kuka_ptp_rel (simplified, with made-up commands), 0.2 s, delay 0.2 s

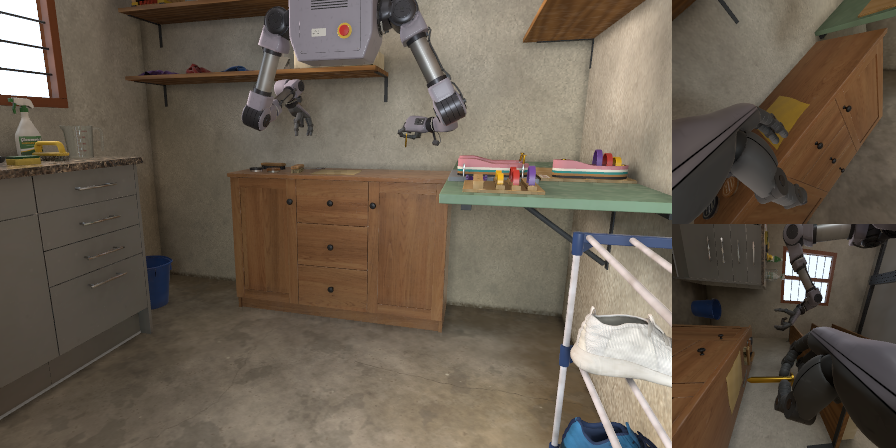R joints -9 28 109 104 -58 -131, 449 -179 1002, 76 47 -44, -32 87 37, 0, tips 15 37 108, 22 55 109, 5 45 63, -12 43 56, -28 40 51. L joints -3 21 125 28 -83 -6, 441 302 1018, 0 0 -100, -94 34 0, 74, tips 15 -2 125, 25 -91 126, 5 -91 125, -11 -40 66, -27 -38 59. Torso joints 587. Base. Camera -1550 -465 1049, 93 28 -22, 29 -96 0

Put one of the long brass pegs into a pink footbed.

R: PTP_REL {A1 -0.02, A2 0.42, A3 -0.05, A4 0.35, A5 0.11, A6 -0.10}
L: PTP_REL {A1 0.06, A2 -0.55, A3 0.00, A4 -0.33, A5 -0.18, A6 -0.23}
L: GRIP(74.2)
SET_base({forward -28.3, left -41.6, turn_left -6.03})
